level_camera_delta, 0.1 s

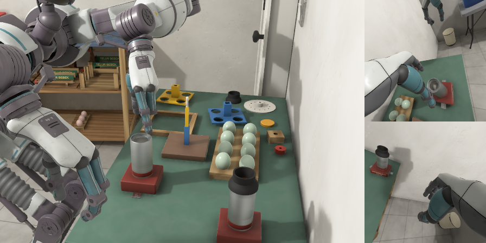R -183 427 553, 0 100 0, 86 0 -50, 56, tips 21 20 153, 30 96 155, 6 96 155. L -103 454 935, 0 100 -1, -34 1 94, 68, tips 21 1 153, 22 -121 155, 8 -54 93. Camera 660, 0 45 89, 100 -1 0

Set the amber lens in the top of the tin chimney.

R500499501500500500499t500500500m500500500 L534476529500499500493t501497500i500510499m500500500
